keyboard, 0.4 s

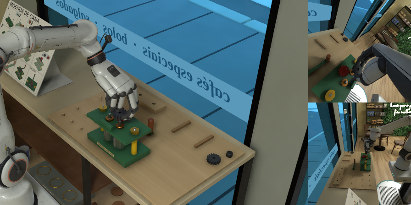R -70 976 1353, 0 100 1, 84 0 -55, 36, tips 21 36 176, 34 93 178, 9 94 178, -15 60 80, -31 59 72. Base. Camera 1176, 3 57 82, 100 -5 0

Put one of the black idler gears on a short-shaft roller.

> f15 x15
